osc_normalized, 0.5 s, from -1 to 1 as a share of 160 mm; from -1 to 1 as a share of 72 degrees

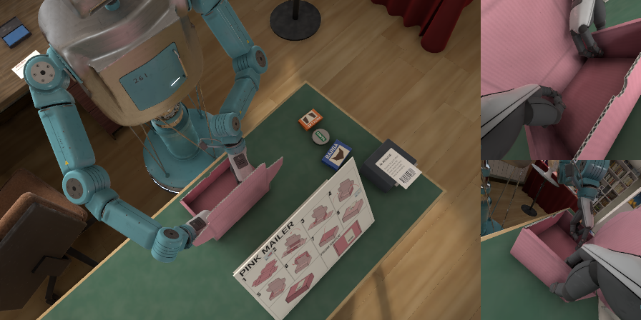R 563 -162 829, 0 0 -100, -9 100 0, 5, tips 15 35 124, 21 54 125, 5 56 124. L 513 26 823, -1 -1 -100, -98 18 0, 0, tips 32 -78 94, 29 -110 121, 5 -40 64. Base. Camera 871 -149 1949, -34 17 -92, 63 78 -9

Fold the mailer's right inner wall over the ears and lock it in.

[0.000, 0.000, 0.000, 0.000, 0.000, 0.000, 0.99, 0.000, 0.000, 0.000, 0.000, 0.000, 0.000, 0.000, 0.000, 0.000, 0.000, 0.000, 0.000, 0.000, 0.000, 0.000, 1.00, 0.000, 0.000, 0.000, 0.000, 0.000, 0.000, 0.000, 0.000, 0.000, 0.116, 0.604, -0.056]
